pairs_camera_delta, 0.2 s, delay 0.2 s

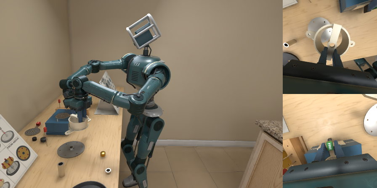R -429 134 1050, 12 93 35, 9 34 -94, 28. L -317 137 866, -8 94 33, 39 -28 88, 17. Base. Camera 606, 8 -94 -33

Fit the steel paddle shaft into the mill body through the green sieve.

R: position x=-16 y=-61 z=+30 rotation rx=+0.7 ry=-7.8 rz=-3.1 grip=+10 | L: position x=+0 y=-1 z=+0 rotation rx=+0.0 ry=+0.0 rz=+0.1 grip=-17 | base forward=+0 left=+0 turn_left=+0.0
